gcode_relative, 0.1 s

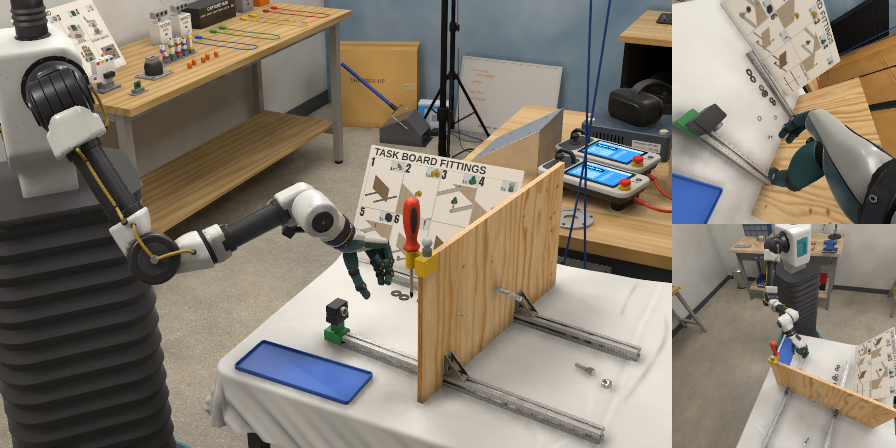R 540 -385 920, 20 -32 -93, 84 54 0, 48, tips 15 15 124, 24 78 125, 6 78 125, -10 41 66, -21 39 59. Base. Camera -103 -1890 1853, 32 84 -44, 93 -37 -3

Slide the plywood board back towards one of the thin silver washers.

G91 G1 X0.0 Y0.0 Z0.0 A0.0 B0.0 C0.0 S48.6
